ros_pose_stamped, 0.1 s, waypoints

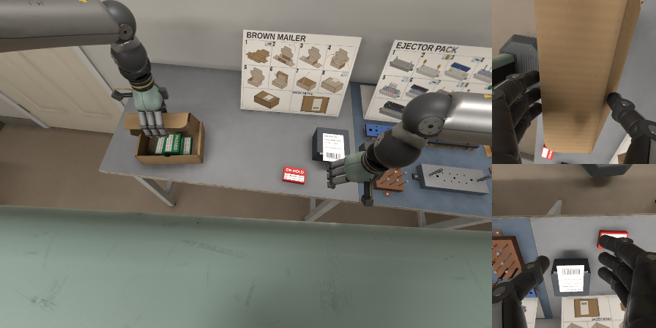R 366 -274 200, 10 0 -99, 1 100 1, 61, tips 0 -40 145, 23 38 147, 0 38 147, -23 38 147. L 528 298 204, -13 -1 -99, 99 7 -13, 81, tips 0 51 145, 23 -48 147, 0 -48 147, -23 -48 146. Base. Head 3 66. Camera 115 3 824, 41 2 -91, 5 -100 0
right_pose: {position: {x: 0.3659, y: -0.2735, z: 0.1995}, orientation: {x: 0.005, y: 0.999, z: 0.003, w: 0.052}}
right_gripper: {position: 0.0607}
right_thumb: {thumb_x: 0.0000, thumb_y: -0.0400, thumb_z: 0.1451}
right_index: {index_x: 0.0230, index_y: 0.0382, index_z: 0.1467}
right_middle: {middle_x: 0.0000, middle_y: 0.0384, middle_z: 0.1468}
right_ring: {ring_x: -0.0230, ring_y: 0.0382, ring_z: 0.1467}
left_pose: {position: {x: 0.5278, y: 0.2984, z: 0.2039}, orientation: {x: -0.681, y: -0.730, z: 0.047, w: 0.043}}
left_gripper: {position: 0.0806}
left_thumb: {thumb_x: 0.0000, thumb_y: 0.0507, thumb_z: 0.1448}
left_index: {index_x: 0.0230, index_y: -0.0478, index_z: 0.1467}
left_middle: {middle_x: 0.0000, middle_y: -0.0476, middle_z: 0.1466}
left_ring: {ring_x: -0.0230, ring_y: -0.0475, ring_z: 0.1464}
base: {forward: 0.0000, left: 0.0000, turn_left: 0.000}
head: {pan: 0.054, tilt: 1.144}

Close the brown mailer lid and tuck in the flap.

right_pose: {position: {x: 0.3657, y: -0.2734, z: 0.1995}, orientation: {x: 0.004, y: 0.999, z: 0.003, w: 0.052}}
right_gripper: {position: 0.0617}
right_thumb: {thumb_x: 0.0000, thumb_y: -0.0402, thumb_z: 0.1451}
right_index: {index_x: 0.0230, index_y: 0.0387, index_z: 0.1467}
right_middle: {middle_x: 0.0000, middle_y: 0.0386, middle_z: 0.1468}
right_ring: {ring_x: -0.0230, ring_y: 0.0387, ring_z: 0.1467}
left_pose: {position: {x: 0.5276, y: 0.2986, z: 0.2049}, orientation: {x: -0.680, y: -0.729, z: 0.056, w: 0.053}}
left_gripper: {position: 0.0794}
left_thumb: {thumb_x: 0.0000, thumb_y: 0.0489, thumb_z: 0.1450}
left_index: {index_x: 0.0230, index_y: -0.0484, index_z: 0.1466}
left_middle: {middle_x: 0.0000, middle_y: -0.0478, middle_z: 0.1466}
left_ring: {ring_x: -0.0230, ring_y: -0.0477, ring_z: 0.1464}
base: {forward: -0.0002, left: -0.0007, turn_left: 0.000}
head: {pan: 0.052, tilt: 1.141}
